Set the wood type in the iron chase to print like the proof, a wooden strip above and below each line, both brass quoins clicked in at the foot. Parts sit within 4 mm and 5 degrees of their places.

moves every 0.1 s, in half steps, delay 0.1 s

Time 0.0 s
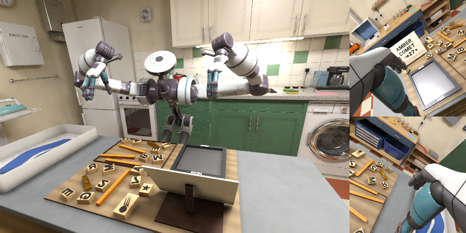C518 R395531467500600500463500407119t521486652i530630654m506630655e324518563 L544533450500600501536499593119t521514652i530370654m506370654e636540524

hold
R500496500 L500496500
R500486502e500512486 L500488502e501486504
R502474502e503514477 L500474502e503470508
R500464502e505506477 L500462502e504456512
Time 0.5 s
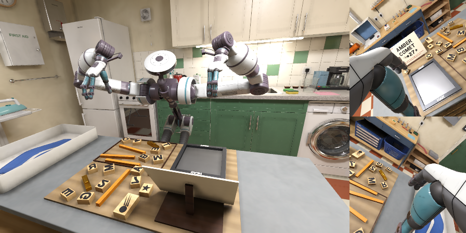C518 R395529467500600500463500407119t521486652i530630654m506630655e324519562 L544531450500600501536499593119t521514652i530370654m506370654e636539524

R500456502e507498479 L500456502e504446514
R500450502e509490478 L500450502498500500500e503438518
R500456500e508484485 L500456500e502444516
R500466500e507484491 L500464500e504454512
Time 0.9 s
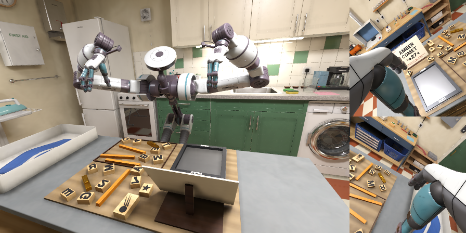C518 R395519467500600500463500407119t521486652i530630654m506630655e325519557 L544522450501600500536500593119t521514652i530370654m506370654e637527527

R500462498e507480491 L500462500e501452510
R502462498498500500500e507478493 L500462500e501452510
R500466500e505478493 L500464500e501456510
R500464502e505478493 L500464500e501456510
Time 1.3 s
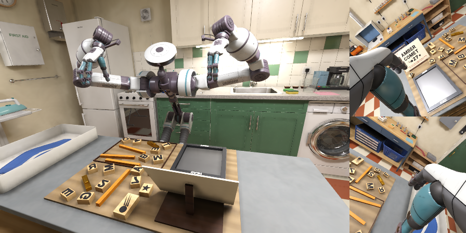C518 R395512467500600499463499407119t521486652i530630654m506630655e327515555 L544514450500600500536500593119t521514652i530370654m506370654e637516529

R500462500e507478493 L500462500e501452510
R500462500e507474493 L500464500e501452510
R500460500e507474493 L500460500e501448510
R500456500e509470493 L500456500e502444512
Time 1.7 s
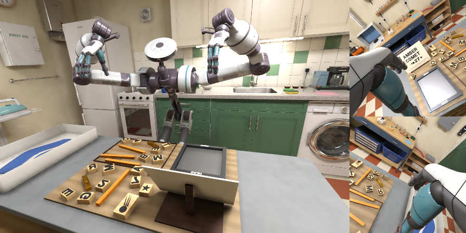C518 R395502467500600499463499407119t521486652i530630654m506630655e328508554 L544505450500600500536500593119t521514652i530370654m506370654e637504532

R500454500e509470493 L500454500e502442512
R500456500e507470493 L500456500e501446510
R500456500e509468493 L500454500e502444512
R500456500e509470493 L500454498e500442512
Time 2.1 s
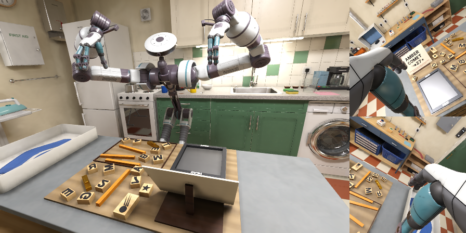C518 R395494467500600499463499407119t521486652i530630654m506630655e329504552 L544497450500600500536500593119t521514652i530370654m506370654e637494534

R500460500e509472493 L500458500e500446512
R500462498e509476493 L500462500e502450512
R500462498e509474493 L500464500e502448512
R500464498e509476493 L500462498e502446512
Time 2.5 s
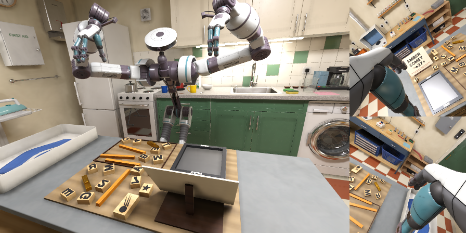C518 R395485467500600499463499407119t521486652i530630654m506630655e331498551 L544488450500600500536500593119t521514652i530370654m506370654e637483536

R500470498e509482495 L500468498e501450510
R500482498e509492493 L500480498e503460508
R500496498502500500500e510506488 L498494498
R500504498e506514489 L498502498502500500500
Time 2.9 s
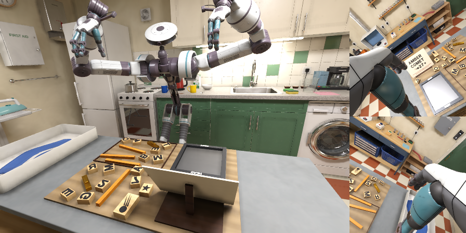C518 R395480467500600499463499407119t521486652i530630654m506630655e333494550 L544482450500600500536500593119t521514652i530370654m506370654e638472539

L500504498
hold
hold
hold
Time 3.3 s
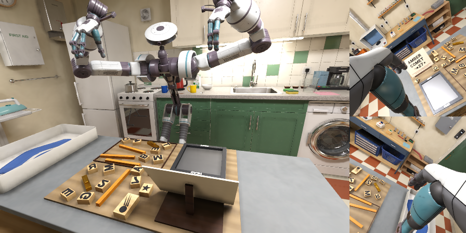C518 R395481466500600500463500407119t521486652i530630654m506630655e334496548 L543483449501600501536499593119t521514652i530370654m506370654e637471539

B500501500
B501505501
B503510501
B504515501
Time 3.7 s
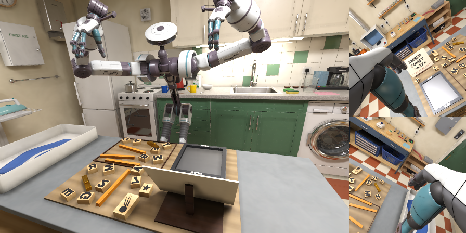C518 R396481466500600500463500407119t521486652i530630654m506630655e334496548 L544483450501600501536499593119t521514652i530370654m506370654e638471538

B505519502
B506523503
B508527503
B509530503
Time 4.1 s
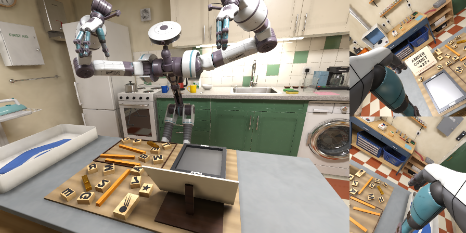C518 R404481460500600500464500407119t521486652i530630654m506630655e341496543 L553483445501600501535499594119t521514652i530370654m506370654e645471535

B509533503
B510536504
B510538504
B510539504
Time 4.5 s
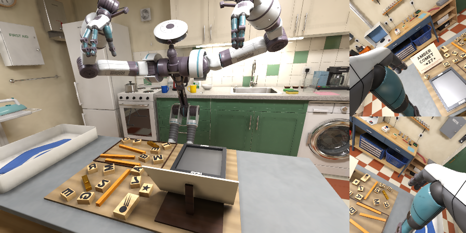C518 R417481451500600500465500406119t521486652i530630654m506630655e353496533 L566483436501600501534499594119t521514652i530370654m506370654e657471528

B511539504
B511539504
B511539504
B510538504
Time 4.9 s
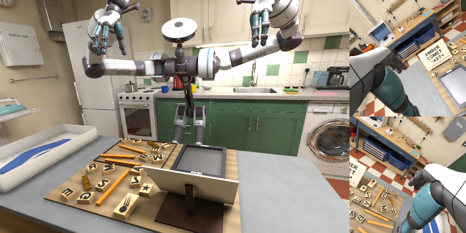C518 R435481439500600500466500406119t521486652i530630654m506630655e371496518 L584483426501600501533499594119t521514652i530370654m506370654e675471518

B510536504
B509534504
B509531503
B508528503
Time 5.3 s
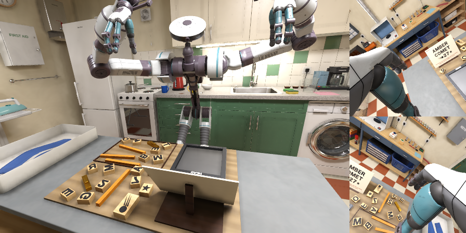C518 R449481429500600500467500406119t521486652i530630654m506630655e384496508 L598483418500600501532499595119t521514652i530370654m506370654e688471511

R496500500 B507525503
B505521502
B504516501
B503511501
